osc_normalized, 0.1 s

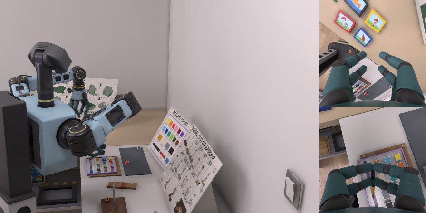R 368 190 47, 34 36 -87, 72 -69 0, 0, tips 19 -6 108, 19 7 108, -19 8 109, -19 -8 109. L 443 457 165, 0 0 -100, 98 21 0, 27, tips 19 22 131, 19 -22 131, -19 -21 131, -19 21 131. Base. Camera -627 -1516 931, 60 73 -31, 78 -63 2

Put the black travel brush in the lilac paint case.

[-0.012, 0.032, -0.022, 0.011, -0.012, 0.088, 1.00, 0.000, 0.000, 0.000, 0.000, 0.000, 0.000, 0.000, 0.000, 0.000, 0.000, 0.000, 0.000, 0.000, 0.000, 0.000, 0.000, 0.000, 0.000, 0.51, 0.000, 0.000, 0.000, 0.000, 0.000, 0.000, 0.000, 0.000, 0.000, 0.000, 0.000, 0.000, 0.000, 0.000, 0.000]
